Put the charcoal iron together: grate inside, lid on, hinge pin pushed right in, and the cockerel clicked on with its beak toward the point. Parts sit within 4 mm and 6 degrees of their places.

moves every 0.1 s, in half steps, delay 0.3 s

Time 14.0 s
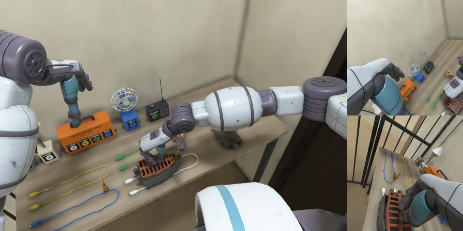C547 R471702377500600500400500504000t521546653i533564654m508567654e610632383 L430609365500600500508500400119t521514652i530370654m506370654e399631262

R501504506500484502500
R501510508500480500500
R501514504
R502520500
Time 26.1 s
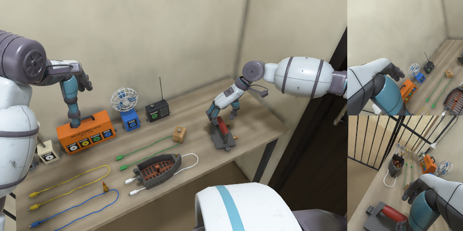C547 R546699426500600500402500479058t522519653i533597654m509597654e663626376 L430609365500600500508500400119t521514652i530370654m506370654e399631262

R500512500t500506500i500495500m500496500
R500524500m500496500
R502538502t500504500i500496500m500496500
R502544502t500504500i500496500m500496500
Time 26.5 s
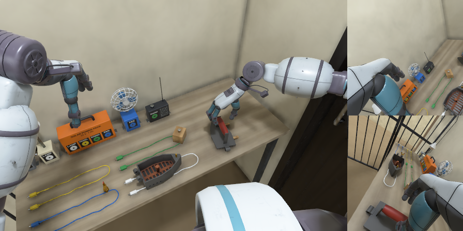C547 R546700427500600500402500479054t522521653i533595654m509596654e663627376 L430609365500600500508500400119t521514652i530370654m506370654e399631262

R502544502i500496500m500496500e495516497
R500536502t500504500i500496500m500496500
R500524502t500504500i500496500m500496500
R502516500t500504500i500496500m500496500
